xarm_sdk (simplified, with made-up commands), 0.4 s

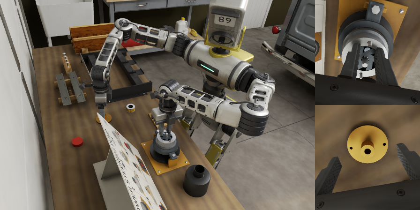R 488 -273 56, 0 0 -100, -56 -83 0, 89. L 394 55 121, 0 0 -100, -96 27 0, 24. Base. Camera 913 547 828, -54 -57 -63, -76 65 6
right.set_servo_cartesian([488.4, -273.2, 56.0, -179.9, 0.0, -34.3])
right.set_gripper_position(688)
left.set_servo_cartesian([393.6, 55.4, 121.1, -179.9, -0.3, -105.7])
left.set_gripper_position(183)
base.move(0.0, 0.0, 0.0)

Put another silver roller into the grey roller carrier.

left.set_servo_cartesian([376.9, 39.6, 148.2, -179.8, -0.2, -105.7])
base.move(-0.1, 0.0, 0.0)
